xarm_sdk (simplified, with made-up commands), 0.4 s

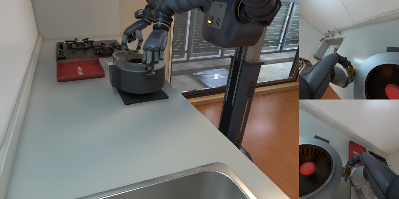R 519 -19 160, 0 0 -100, 94 -34 0, 19, tips 15 29 124, 24 64 125, 6 64 125, -10 43 56, -22 42 51. L 517 218 160, 0 -1 -100, -65 -76 1, 18, tips 14 -29 124, 23 -64 125, 6 -62 125, -10 -43 56, -22 -42 51. Base. Camera 785 979 454, -29 -83 -47, -95 32 2
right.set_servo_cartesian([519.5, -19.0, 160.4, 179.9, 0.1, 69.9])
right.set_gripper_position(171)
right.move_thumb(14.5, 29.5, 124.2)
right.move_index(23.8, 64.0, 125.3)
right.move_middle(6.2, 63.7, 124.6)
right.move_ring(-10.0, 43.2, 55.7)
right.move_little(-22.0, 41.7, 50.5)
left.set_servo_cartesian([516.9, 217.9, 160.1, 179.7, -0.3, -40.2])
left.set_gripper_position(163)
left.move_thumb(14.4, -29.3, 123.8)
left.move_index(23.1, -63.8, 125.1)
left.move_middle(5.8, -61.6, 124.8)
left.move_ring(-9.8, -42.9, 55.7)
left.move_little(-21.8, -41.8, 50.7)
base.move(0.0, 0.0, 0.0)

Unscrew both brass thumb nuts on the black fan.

right.set_servo_cartesian([521.1, -19.4, 160.3, 180.1, 0.0, 117.8])
right.set_gripper_position(35)
right.move_thumb(16.6, 44.8, 119.5)
right.move_index(22.1, 54.9, 122.3)
right.move_middle(5.8, 59.0, 122.6)
right.move_ring(-10.1, 42.8, 55.7)
right.move_little(-21.5, 41.8, 51.4)
left.set_servo_cartesian([518.4, 216.8, 160.1, 180.0, -0.1, 7.7])
left.set_gripper_position(29)
left.move_thumb(18.9, -46.0, 118.8)
left.move_index(22.5, -54.8, 122.1)
left.move_middle(5.8, -56.5, 122.6)
left.move_ring(-9.9, -42.8, 55.7)
left.move_little(-21.2, -41.0, 51.3)
